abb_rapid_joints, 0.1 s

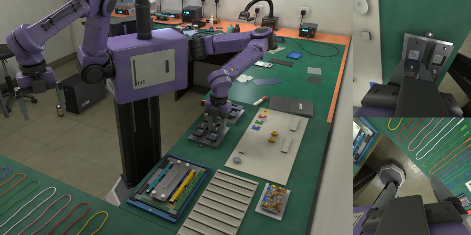R joints 165 -15 -51 105 49 -93 -27, 365 -459 1090, 0 0 -100, 0 -100 0, 94. L joints 110 50 67 126 -57 -91 43, 395 148 847, 0 0 -100, -83 -55 0, 40. Torso joints 656. Base. Camera 1260 -489 1563, -75 40 -53, 47 88 -1
T_ROB_R: MoveAbsJ [165.0,-14.7,-51.1,104.9,49.0,-92.8,-26.6], vmax, fine, tool0;
T_ROB_R: g_MoveTo 94.0;
T_ROB_L: MoveAbsJ [110.0,49.9,66.7,125.7,-57.0,-91.1,43.2], vmax, fine, tool0;
T_ROB_L: g_MoveTo 39.5;
Set_torso [655.8];
Set_base [0.0,0.0,0.0];

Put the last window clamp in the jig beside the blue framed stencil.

T_ROB_L: MoveAbsJ [109.9,50.0,66.7,125.8,-57.2,-91.0,43.2], vmax, fine, tool0;
T_ROB_L: g_MoveTo 54.5;
